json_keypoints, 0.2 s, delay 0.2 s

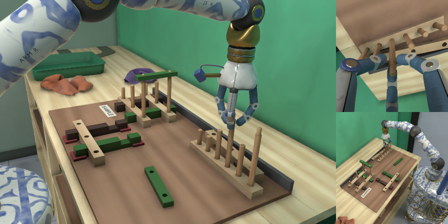R 651 -30 162, -1 0 -100, 76 64 0, 19, tips 0 -19 146, 15 8 146, -14 9 145. Base. Camera 195 -541 472, 44 81 -40, 88 -47 2
{"arm": {"points": [651.4, -30.3, 281.9, 635.7, -42.6, 162.0, 665.5, -17.5, 161.9], "thumb": [0.0, -18.7, 145.8], "index": [14.7, 8.5, 145.5], "middle": [-14.4, 8.6, 145.2]}, "base": [0.0, 0.0, 0.000]}

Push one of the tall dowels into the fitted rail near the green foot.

{"arm": {"points": [651.4, -30.3, 279.6, 633.0, -45.0, 159.7, 668.3, -15.2, 159.6], "thumb": [0.0, -20.6, 146.8], "index": [17.7, 10.4, 146.5], "middle": [-19.0, 10.4, 147.1]}, "base": [0.2, 0.1, 0.001]}
